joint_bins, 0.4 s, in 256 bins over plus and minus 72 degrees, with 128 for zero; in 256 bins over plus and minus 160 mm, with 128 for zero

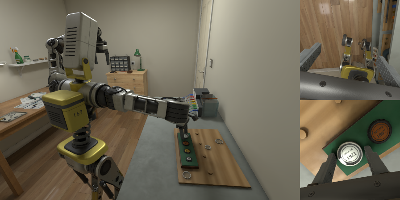R joints 94 94 -113 109 -105 75 -68, 316 -491 44, 0 -14 -99, -100 5 -1, 57. L joints 155 31 -120 87 -38 103 -132, 368 166 453, 0 0 -100, 0 -100 0, 110. Torso joints 443. Base. Camera -421 -664 591, 81 45 -39, 47 -88 -4

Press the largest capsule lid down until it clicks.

129 130 130 125 135 129 122 133 128 128 128 128 128 128 128 255 128 128 128 128
